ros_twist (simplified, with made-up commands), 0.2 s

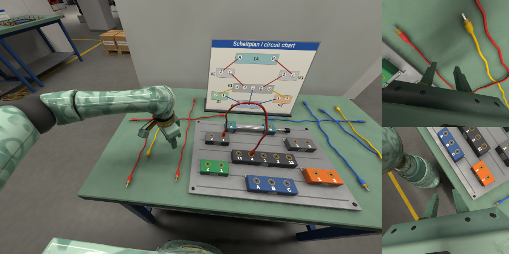R 214 -419 180, 15 41 -90, 94 -34 1, 34. L 463 122 54, 4 -4 -100, 77 64 0, 43. Base. Head 6 47. Camera 143 8 498, 67 7 -74, 11 -99 0

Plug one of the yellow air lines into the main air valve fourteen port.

right_twist: {linear: {x: 0.000, y: 0.000, z: 0.000}, angular: {x: 0.00, y: 0.00, z: 0.00}}
right_gripper: {position: 0.034}
left_twist: {linear: {x: -0.033, y: 0.104, z: 0.009}, angular: {x: 0.41, y: 0.43, z: 0.34}}
left_gripper: {position: 0.043}
cmd_vel: {linear: {x: 0.000, y: 0.000}, angular: {z: 0.00}}
head: {pan: 0.00, tilt: 0.00}
